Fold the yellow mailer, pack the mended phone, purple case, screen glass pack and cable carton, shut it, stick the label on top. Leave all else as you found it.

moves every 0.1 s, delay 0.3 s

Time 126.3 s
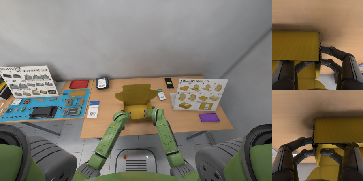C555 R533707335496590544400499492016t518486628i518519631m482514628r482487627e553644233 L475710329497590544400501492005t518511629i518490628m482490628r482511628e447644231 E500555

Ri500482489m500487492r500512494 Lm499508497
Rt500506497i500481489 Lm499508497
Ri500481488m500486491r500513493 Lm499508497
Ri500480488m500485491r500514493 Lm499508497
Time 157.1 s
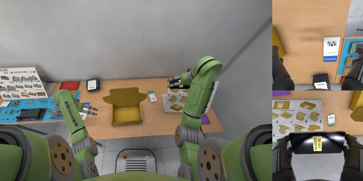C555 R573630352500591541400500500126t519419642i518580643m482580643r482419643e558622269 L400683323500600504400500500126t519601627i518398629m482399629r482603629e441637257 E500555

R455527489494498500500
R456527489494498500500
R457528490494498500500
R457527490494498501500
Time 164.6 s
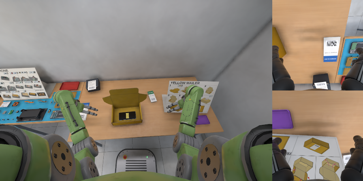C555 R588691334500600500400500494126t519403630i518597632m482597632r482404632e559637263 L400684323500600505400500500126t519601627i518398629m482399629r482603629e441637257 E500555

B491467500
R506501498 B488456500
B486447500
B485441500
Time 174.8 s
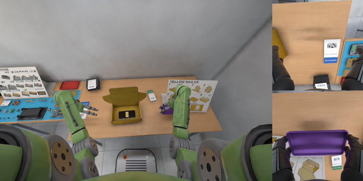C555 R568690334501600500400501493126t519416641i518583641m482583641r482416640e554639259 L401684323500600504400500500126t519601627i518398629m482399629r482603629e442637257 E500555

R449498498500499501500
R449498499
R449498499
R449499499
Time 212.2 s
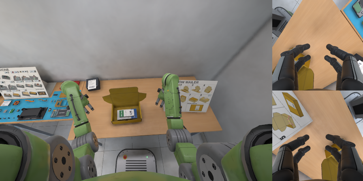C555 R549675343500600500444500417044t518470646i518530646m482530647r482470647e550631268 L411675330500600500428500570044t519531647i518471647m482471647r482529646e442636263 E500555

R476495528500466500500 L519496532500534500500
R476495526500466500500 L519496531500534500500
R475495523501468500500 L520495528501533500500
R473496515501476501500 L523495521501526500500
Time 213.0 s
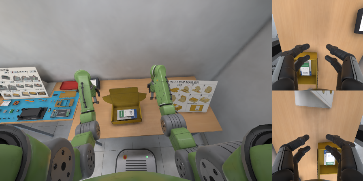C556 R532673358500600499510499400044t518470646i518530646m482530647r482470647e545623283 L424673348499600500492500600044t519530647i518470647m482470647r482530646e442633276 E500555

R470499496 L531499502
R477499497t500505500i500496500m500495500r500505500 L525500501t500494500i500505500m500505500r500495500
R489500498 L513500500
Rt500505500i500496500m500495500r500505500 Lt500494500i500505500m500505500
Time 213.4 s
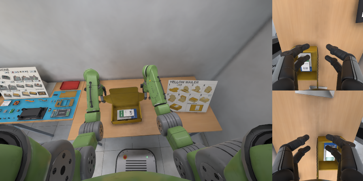C555 R520672358500600500511500401044t518470646i518530646m482530647r482470647e540623284 L436672350499600500492499600044t519530647i518470647m482470647r482530646e446633277 E500555

Rt500505500i500496500m500495500r500505500 Lt500494500i500505500m500505500r500496500
Rt500504500i500496500m500495500r500505500 Lt500494500i500505500m500505500r500496500
Rt500504500i500496500m500495500r500505500 Lt500494500i500505500m500505500r500496500
R500499499t500504500i500496500m500495500r500505500 Lt500494500i500505500m500505500r500496500
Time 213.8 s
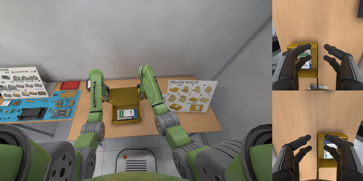C556 R515673357500600500511500401035t518475646i518526646m482525647r482475647e538623284 L441673350499600500492500600033t519524647i518475647m482475647r482526646e449633276 E500555

Rt500504500i500496500m500495500r500505500 Lt500494500i500505500m500505500r500496500
Rt500504500i500496500m500495500r500505500 Lt500494500i500505500m500505500r500496500
Rt500504500i500496500m500495500r500505500 Lt500494500i500505500m500505500r500496500
Rt500504500i500496500m500495500r500505500 Lt500494500i500505500m500505500r500496500
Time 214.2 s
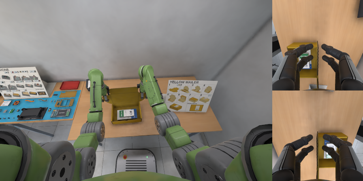C556 R515672358500600500510500401025t518481646i518522646m482520647r482481647e538623285 L441673350500600500492500600019t519516647i518481647m482481647r482521646e449633277 E500555

Rt500504500i500496500m500495500r500505500 Lt500494500i500505500m500505500r500496500
Rt500504500i500496500m500495500r500505500 Lt500494500i500505500m500505500r500496500
Rt500504500i500496500m500495500r500505500 Li500505500m500505500r500496500
Rt500504500i500496500m500495500r500505500 Lt500499499i500505500m500505500r500496500
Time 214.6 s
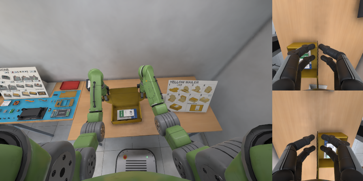C556 R515672358500600500510500401015t519486646i518517646m482514647r482486647e538623285 L441673350500600500492500600006t519509647i518487647m482486647r482517646e449633277 E500555

Rt500504500i500496500m500495500r500505500 Li500500499m500502500r500496500
Rt500504501i500496501m500495500r500502500 Li500500499m500500499r500496500
Rt500504500i500496500m500499499r500500499 Lr500495500
Rt500499500i500495500r500500499 Lt500499500r500495500
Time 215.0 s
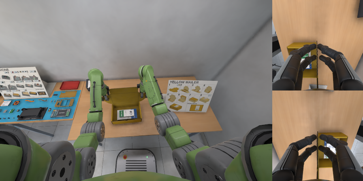C556 R515672358500600500510500401006t519491646i518513646m482509647r482491647e538623285 L441673350500600500492500600000t519506647i518490647m482490647r482512646e448633277 E500555

Rt500499499i500494500 Lr500495500
Rt500512494i500485493m500482492r500517492 Lt500494498i500509497m500508497r500493497
Rt500524487i500473483m500469482r500531482 Lt500483491i500524487m500524488r500478487
Rt500532480i500463472m500460471r500540471 Lt500475483i500537475m500536476r500466474
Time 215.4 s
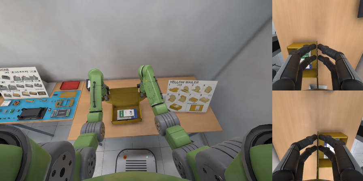C556 R515672358500600500511500401001t519492647i518509647m482509647r482491647e538623285 L441673350500600500492500600002t519506647i518489647m482490646r482507647e449633277 E500555

Rt500529481 Lt500473481i500539472m500538473r500463472
Rr500538472 Lt500474482i500538474r500464473
Lm500537474r500465474
Rt500528482
hold
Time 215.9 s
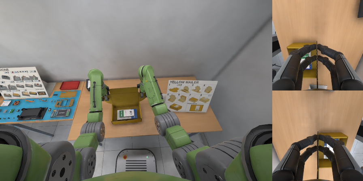C556 R515672357500600500511500401000t519495646i518507646m482506646r482494646e538623284 L441673350500600500492500600000t519503645i518491645m482492645r482505645e449633277 E500555

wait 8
L501497499
hold
Ri500463472r500537473
hold
hold
R500499496500508500500 L501499496500492500500
R500499493501516500500 L502499493501484500500
R500499491501520500500 L502499491501480499500
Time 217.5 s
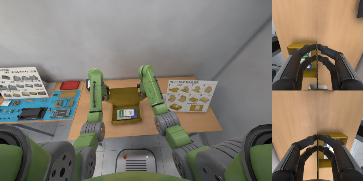C556 R515672358500600500511500401000t519495646i518507646m482506646r482494646e538623284 L441672350499600500492500600000t519503645i518491645m482492645r482505645e449633277 E500555

R500499490501520500500 L503498491502479499500
R499499491501521500500 L504498492501479500500
R499500492501521500500 L504499493501479500500
R498500493501521501500 L504499493501480499500
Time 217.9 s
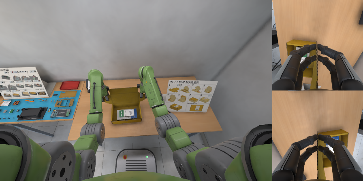C556 R515672356500600501493501400000t519495646i518507646m482506646r482494646e538624282 L441673348500600501475499597000t519504645i518491645m482492645r482505645e449633274 E500555

R498500492501520501500 L505499493501480499500
R497500492501520501500 L505499493501479499500
R496500492501520501500 L506499493502479499500
R496500493501521501500 L506499494502479499500
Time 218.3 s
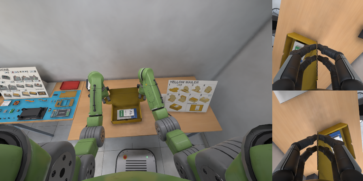C555 R515672353500600502464502407000t519495646i518507646m482506646r482494646e538627280 L443672346499600502448498585000t519504645i518492645m482492645r482505645e449633271 E500555

R496500493501521501500 L506498494502480499500
R495499494501520501500 L506499495501480499500
R495499494501520501500 L507499496501480498500
R495500494501520501500 L507499496501479498500
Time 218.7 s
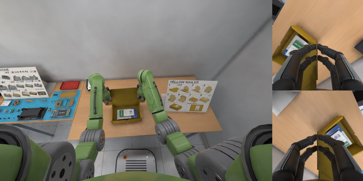C555 R513673350500600504439503421000t519495646i518507646m482506646r482494646e538629277 L444673344499600504425497566000t519504645i518492645m482492645r482505645e450633267 E500555

R495500494501520502500 L507499495502479499500
R494500495501520502500 L507499496502480499500
R494500496501520502500 L508499497502480498500
R494499496501520502500 L508499497502480498500
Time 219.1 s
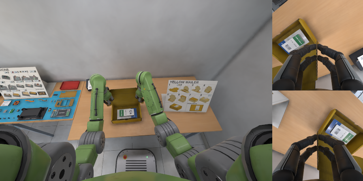C555 R511673348500600506419503441000t519495646i518507646m482506646r482494646e538631275 L447673342499600505409497542000t519504645i518492645m482492645r482505645e451632265 E500555

R494500496501520502500i500462471m500461473 L508499497502480498500
R493500497501520502500 L508499498502480498500
R493499498501520502500 L507499499502480498500e501501498
R493499498501520502500e497500500 L507499500502480498500e501502500
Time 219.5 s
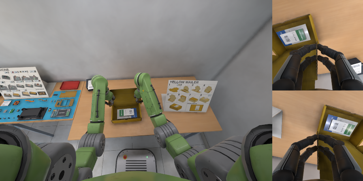C555 R509673347499600507406501467000t519495646i518507646m482506646r482494646e537633274 L450673341499600507401498514000t519504645i518491645m482493645r482505645e452632263 E500555

R494500498501520502500 L508498500501480498500i500538474m500537473r500466475
R494499499501520502500 L508498500502480498500
R494500500501520502500 L507499500502480498500
R494499500501520502500 L507499501502480498500
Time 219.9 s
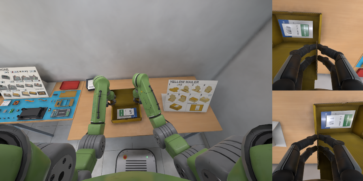C555 R506672346499600508400499495000t519495646i518507646m482506646r482494646e537633274 L452673341499600508401500485000t519504645i518491645m482492645r482505645e452631261 E500555

R495499500501517502500 L506499501501482499500
R499500499499504501500 L502499500500496500500
R504499498498489500500 L497497499498510500500
R507499498497481499500 L495497498497519500500t500475484i500537475m500538471
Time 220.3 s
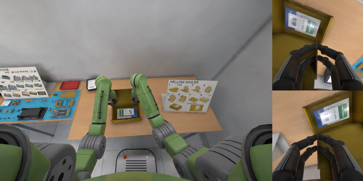C555 R503673346499600510403497524000t518495646i518507646m482506646r482494646e535634274 L455673342499600510409503458000t519504645i518492645m482492645r482505645e453631261 E500555

R507499499497479498500m500461470r500538472 L494497498497521501500
R507499500498478498500 L493498498498521502500
R508499500499478498500 L493499499499521502500
R508499499500478499500 L493499499500522502500
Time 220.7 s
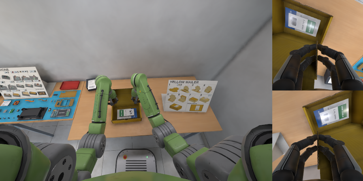C555 R504672346499600507401498515000t519495646i518507646m482506647r482494646e536633275 L455673342500600507406502466000t519504645i518492645m482493645r482505645e453630262 E500555

R508499499500479499500 L493499498500522501500
R507500500500480499500 L494498498501521501500
R507500501500480498500 L494498500501520501500
R507499502501480499500m500462472 L494498501500519502500
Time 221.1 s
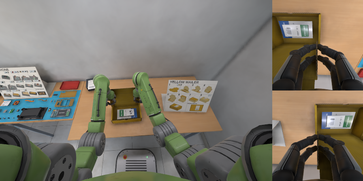C556 R507672346499600505401500484000t519495646i518507646m482506646r482494646e537632275 L452673341499600505400500496000t519504645i518492645m482493645r482505645e452631263 E500555

R507499502500480499500t500521488i500470480m500469481r500530481 L494498501500520502500t500480489i500529483m500530481r500472483
R507499504498477499500t500508497i500489495m500488495r500511495 L493498502499523501500t500493497i500511496m500511495r500490496
R507499506497476498500t500499500i500501500m500500501r500499500 L493498504497524500500t500501500i500499500m500499500r500501500
R505499504498483499500t500499500m500501500 L495498504497517500500
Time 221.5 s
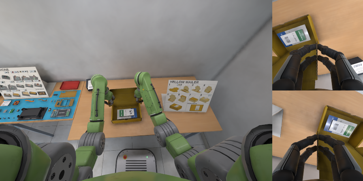C555 R510672347499600505410501456000t519495646i518507646m482506646r482494646e538631275 L449672342500600505403498525000t519504645i518492645m482493645r482505645e451632264 E500555

R503499500t500498499i500501499m500501499r500499499 L497499500t500501499i500499499m500499499r500501499
R506498494500501500500t500498499i500501499m500502499r500499499 L496497492501499501500t500502499i500499499m500499499r500501499
R510495488501504500500t500495500i500505500m500507500r500495500 L494494486502496501500t500506500i500495500m500495500r500506500
R513494485502505500500t500488500i500511500m500513499r500489500 L492494483502495500500t500515500i500488500m500488500r500513500e499504486
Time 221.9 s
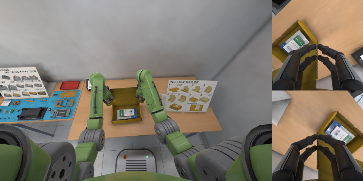C556 R512672350500600502427501431001t519493647i518509646m482507648r482491647e538628278 L446672343500600502415499553001t519506646i518490646m482491646r482507646e450631268 E500555

R513494486501505500500t500484501i500516501m500517500r500485501 L492495484501495500500t500518501i500484501m500483501r500517501e498504489
R508497492r500487500 L494497490t500513501i500489501m500488501
R503499498500501500500m500507500 L498499498500499500500
Ri500503500
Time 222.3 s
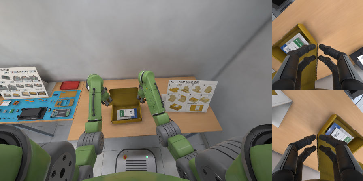C556 R515671346499600503425502434011t519487646i518514646m482514647r482487646e540629273 L443671339500600504413498550012t519513646i518485646m482486646r482512646e450632263 E500555

L500500500
Rt500504500i500497500m500497500r500502500 Lt500497500i500502500m500503500r500497500
Rt500506500i500495500m500495500r500504500 L501499497500498500500t500495500i500505500m500505500r500495500
R500499498500501500500t500506500 L502499497500497500500t500495500m500505500
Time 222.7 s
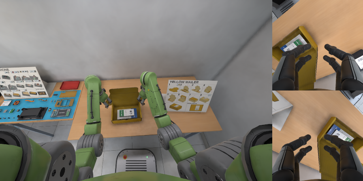C555 R517670345499600504423502436035t519474647i518526647m482526647r482474646e541630272 L442670337500600504412498548036t519526647i518474646m482474647r482525646e450633262 E500555

Rt500506500i500495500m500495500r500504500 L503500498500497500500t500495500i500505500m500505500r500495500
R500500499500501500500t500506500i500495500m500495500r500504500 L503500499500497500500t500495500i500505500m500505500r500495500
R500500500500501500500t500506500i500495500m500495500r500504500 L502501499500497500500t500495500i500505500m500505500r500495500
R500500499500501500500t500506500i500495500m500495500r500504500 L502500499500497500500t500495500i500505500m500505500r500495500
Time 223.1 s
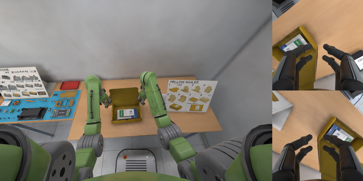C555 R517670344499600503423502436027t519480647i518522647m482522647r482477646e541630272 L442670337499600504411498546028t519522647i518478646m482478647r482522646e450632262 E500555

R501500499500501500500t500506500i500495500m500495500r500504500 L502500499500497500500t500495500i500505500m500505500r500495500
R500500498500502500500t500506500i500495500m500495500r500504500 L503499498501495500500t500495500i500505500m500505500r500495500
R497500496501508501500t500506500i500495500m500495500r500504500 L509500494502485499500t500495500i500505500m500505500r500495500
R494500493502514501500t500505500i500495500m500495500r500504500 L515501492503474498500t500495500i500505500m500505500r500495500
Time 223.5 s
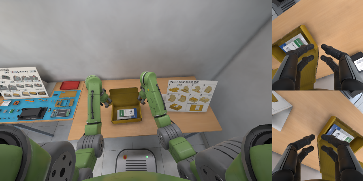C555 R517671344500600503422502437014t519487647i518517647m482517647r482481646e541630272 L443671337499600504409498542016t519516647i518483647m482483647r482516646e450632261 E500555

R493500491502517501500i500495500m500495500r500504501 L519501492504468497500t500495500i500505500m500506500r500500499
R492500492502518501500i500495500m500495500r500504501 L520501493504467496500t500495500i500505500m500506500r500501500
R491501493501518502500i500495500m500495500r500505500 L520501496503468494500i500505500m500506500
R491501494501517503500t500503499i500497499m500498499r500503499 L519501498503470493500t500499499i500503499m500503499r500496499
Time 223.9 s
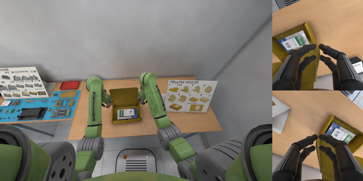C556 R516671343499600504416502446001t519494647i518511647m482511647r482486646e541631271 L446671335500600506403498522005t519509647i518489647m482489647r482511647e451632258 E500555

R491500494501517503500t500508496i500491495m500493496r500509495 L517501500503481493500t500495497i500509496m500507496r500488496
R491500495501517503500t500505498i500495497m500497498r500505497 L514500501504493495500t500497498i500504497m500502497r500493497
R490500495501518503500r500504498 L508500500503499497500r500494498
R490500496501518504500 L504500499m500502499
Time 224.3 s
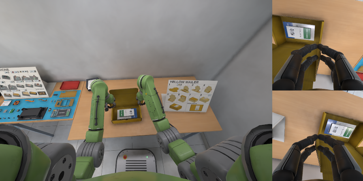C555 R512671341498600507405500469000t519495647i518508647m482506647r482489647e540633269 L454672334503599511403505477000t519506647i518492647m482495647r482513647e452632253 E500555

R490500497501517504500
R490500497501516504500i500495498 L501499499
R489500498502511505500i500496498
R488501498502505505500t500503498
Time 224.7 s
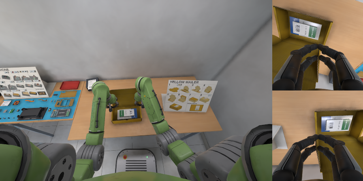C555 R508671339496600509400497494000t519496647i518508647m482506646r482489646e540636267 L458672335507599515405511470000t519506646i518493646m482495645r482511646e452632251 E500555

R492500498502501504500
hold
hold
R500500499500499500500
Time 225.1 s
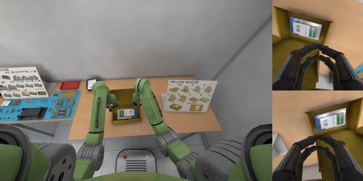C555 R503672339491599512401490510000t519496647i518509646m482506646r482489646e539637266 L458672335507599515405511471000t519506646i518493646m482495646r482511646e452632251 E500555

L501499499500501500500
R500499499502498500500 L501499499502503500500
R500500498505496500500 L501500499505504501500
R503504493509493498500 L499504492508506503500
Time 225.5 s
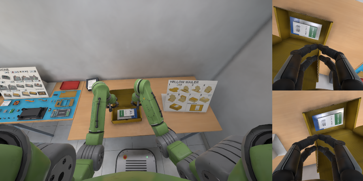C555 R503672339490599513401488510000t519496646i518509646m482506646r482489646e540638266 L458672335507599515405511471000t519506646i518493646m482495646r482511646e452632251 E500555

R507508486512492497500 L497508485511508505500
R509513481514493496500t500502499 L496513480513508507500
R508516479515494495500 L497516478514506508500
R506520479514495495500i500497499 L498519479513505507500
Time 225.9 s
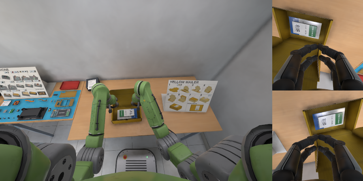C556 R503672338490598519401489504000t519496646i518509646m482506646r482489646e541639262 L458672334506598521403511477000t519506646i518493646m482495646r482511646e452634247 E500555

R505523480513496497500 L499522480513504506500
R505525482512497498500 L500525482512503505500
R504526484511498498500 L499527484510501504500
R503527487510499499500i500497498 L499527487510500503500
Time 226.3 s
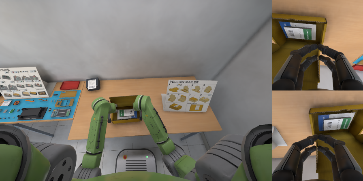C555 R506678332494593537400496493000t519496646i518508646m482506646r482490646e548644247 L456678327499593538401504487000t519506646i518493646m482495646r482511646e451638229 E500555

R503525490510500500500 L499526490509500502500
R502517494 L500517494506501501500
L500507498
Ri500496499
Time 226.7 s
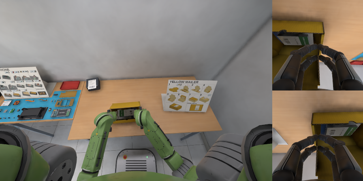C555 R507688326495586551401500490000t519496646i518509646m482506646r482490646e557645234 L456688321495586551401500490000t519506646i518493646m482495646r482510646e447637213 E500555

hold
Lt500498499
Lt500502499i500500499m500499499r500499499
Lt500508500i500493500m500492500r500504500
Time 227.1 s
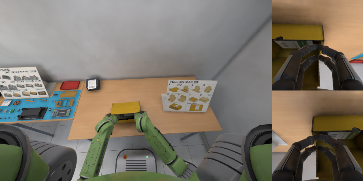C555 R508692324495583556400500490000t519496646i518509646m482506646r482490646e561645231 L456692320495583556400500491000t519506646i518493646m482495646r482510646e446636209 E500555

Lt500512501i500489501m500487501r500508501
Lt500511501r500508500
Lr500506500
Li500497500r500503500
